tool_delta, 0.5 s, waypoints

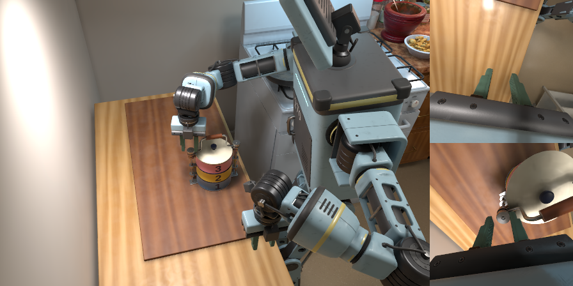R -84 900 922, -2 100 -1, 100 2 -3, 32. L 126 836 510, 1 100 0, 98 -1 22, 35. Base. Camera 1097, 0 69 72, 100 0 0

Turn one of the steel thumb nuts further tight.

R498505510499500398501 L500499500500500500500 B501500500
